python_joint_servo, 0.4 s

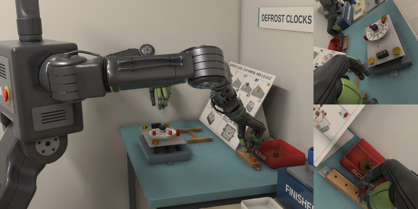R joints 96 36 -121 80 -122 50 -99, 631 -247 52, 1 0 -100, 96 -28 1, 3, tips 15 36 124, 25 54 126, 7 54 125, -10 41 57, -22 41 52. L joints 71 31 -53 59 97 -91 -72, 568 192 130, 1 0 -100, 9 100 0, 47, tips 15 -16 124, 23 -78 126, 6 -78 125, -10 -41 66, -22 -39 60. Torso joints 437. Base. Camera -305 -1091 514, 54 80 -24, 82 -57 -3
right.servo_j([1.672, 0.625, -2.106, 1.399, -2.132, 0.865, -1.721])
right.gripper.move(0.003)
right.move_thumb(0.015, 0.036, 0.124)
right.move_index(0.025, 0.054, 0.126)
right.move_middle(0.007, 0.054, 0.125)
right.move_ring(-0.010, 0.041, 0.057)
right.move_little(-0.022, 0.041, 0.052)
left.servo_j([1.232, 0.546, -0.928, 1.022, 1.694, -1.597, -1.259])
left.gripper.move(0.047)
left.move_thumb(0.015, -0.016, 0.124)
left.move_index(0.023, -0.078, 0.126)
left.move_middle(0.006, -0.078, 0.125)
left.move_ring(-0.010, -0.041, 0.066)
left.move_little(-0.022, -0.039, 0.060)
torso.move(0.437)
base.move(0.000, 0.000, 0.000)

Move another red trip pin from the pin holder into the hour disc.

right.servo_j([1.806, 0.660, -2.065, 1.491, -2.026, 0.978, -1.800])
right.gripper.move(0.000)
right.move_thumb(0.016, 0.046, 0.121)
right.move_index(0.023, 0.048, 0.123)
right.move_middle(0.006, 0.049, 0.123)
right.move_ring(-0.010, 0.042, 0.056)
right.move_little(-0.021, 0.041, 0.051)
left.gripper.move(0.048)
left.move_index(0.023, -0.079, 0.126)
left.move_ring(-0.010, -0.041, 0.065)
